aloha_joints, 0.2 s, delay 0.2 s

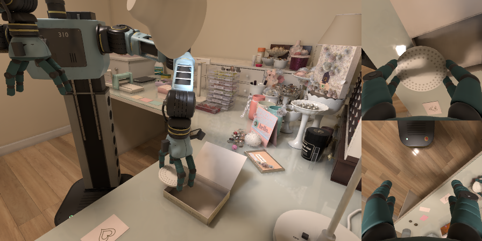R joints 102 5 -84 87 101 -98 -7, 407 63 287, 0 0 -100, 0 100 0, 112, tips 19 -66 131, 19 66 131, -19 66 131, -19 -66 131. L joints 74 61 -90 70 -89 74 35, 513 431 52, -1 -6 -100, 90 44 -4, 89, tips 19 52 131, 19 -53 132, -19 -52 131, -19 51 131. Torso joints 676. Camera 981 390 435, -91 10 -41, 11 99 1
[1.290, 1.068, -1.578, 1.226, -1.555, 1.288, 0.606, 0.79, 0.019, 0.052, 0.131, 0.019, -0.053, 0.132, -0.019, -0.052, 0.131, -0.019, 0.051, 0.131, 1.775, 0.092, -1.465, 1.515, 1.767, -1.705, -0.123, 1.00, 0.019, -0.066, 0.131, 0.019, 0.066, 0.131, -0.019, 0.066, 0.131, -0.019, -0.066, 0.131, 0.676]

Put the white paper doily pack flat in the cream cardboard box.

[1.301, 0.861, -1.560, 0.772, -1.547, 1.305, 0.650, 0.66, 0.018, 0.034, 0.132, 0.019, -0.024, 0.131, -0.019, -0.021, 0.130, -0.019, 0.020, 0.130, 1.775, 0.093, -1.464, 1.516, 1.767, -1.705, -0.122, 1.00, 0.019, -0.066, 0.131, 0.019, 0.066, 0.131, -0.019, 0.066, 0.131, -0.019, -0.066, 0.131, 0.676]
